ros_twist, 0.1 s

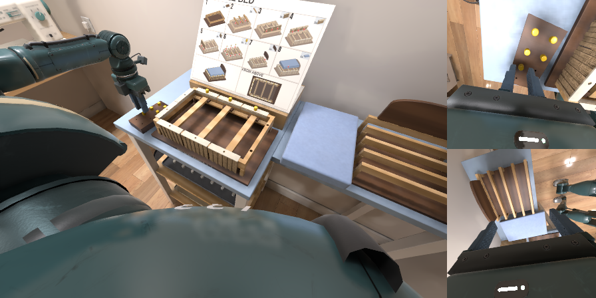R 548 -258 350, 0 0 -100, -100 0 0, 110. L 380 562 57, -1 0 -100, 0 -100 0, 24. Base. Head 31 52. Camera 94 39 464, 53 32 -78, 52 -85 0

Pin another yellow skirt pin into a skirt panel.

right_twist: {linear: {x: 0.000, y: 0.000, z: 0.000}, angular: {x: 0.00, y: 0.00, z: 0.00}}
right_gripper: {position: 0.110}
left_twist: {linear: {x: -0.002, y: 0.008, z: -0.052}, angular: {x: 0.00, y: 0.00, z: 0.00}}
left_gripper: {position: 0.024}
cmd_vel: {linear: {x: 0.000, y: 0.000}, angular: {z: 0.00}}
head: {pan: 0.00, tilt: 0.00}
